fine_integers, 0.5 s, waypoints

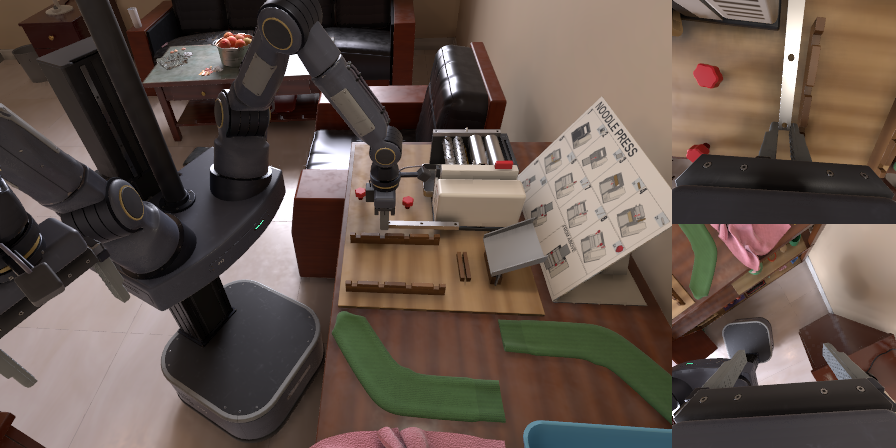R 363 -406 394, 0 0 -100, 0 -100 0, 110. L 438 229 54, 0 0 -100, 44 -90 0, 15. Base. Camera 766 -461 786, -41 59 -69, 85 52 -6
36303,-40623,39395,-31402,0,33,11000,43815,22885,5419,-30616,-7014,-32,1520,0,0,0

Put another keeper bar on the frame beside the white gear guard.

36329,-40617,39389,-31406,-1,16,11000,44719,25248,18990,-30655,-6861,-57,620,0,-7,-6
